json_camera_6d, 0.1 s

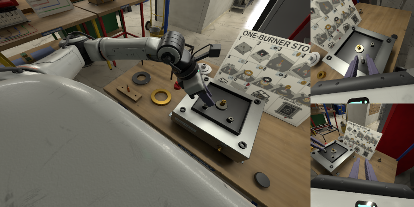R 504 98 160, 16 -33 93, 98 16 -11, 19. L 207 -17 452, 65 47 60, -4 81 -59, 31. Base. Camera 1300, 0 -59 -81
{"right": {"position": [0.504, 0.098, 0.160], "rotation": [0.110, -0.932, -0.346, 0.982, 0.156, -0.109], "gripper": 0.019}, "left": {"position": [0.207, -0.017, 0.452], "rotation": [0.760, -0.362, -0.539, -0.036, 0.805, -0.592], "gripper": 0.031}, "base": [0.000, 0.000, 0.000]}

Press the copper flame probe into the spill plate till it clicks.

{"right": {"position": [0.504, 0.098, 0.160], "rotation": [0.109, -0.932, -0.346, 0.982, 0.156, -0.109], "gripper": 0.019}, "left": {"position": [0.192, -0.037, 0.428], "rotation": [0.761, -0.367, -0.535, -0.028, 0.805, -0.592], "gripper": 0.043}, "base": [0.000, 0.000, 0.000]}
